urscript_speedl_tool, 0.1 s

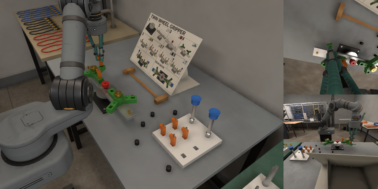R -208 530 952, 0 100 1, 100 0 7, 15. Base. Camera 1523, 0 63 78, 100 0 0

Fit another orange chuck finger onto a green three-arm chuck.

speedl(in_tool([-0.004, -0.001, 0.030, 0.00, 0.00, 0.00]), a=5)
rq_move(241)
set_base([0.000, 0.000, 0.00])
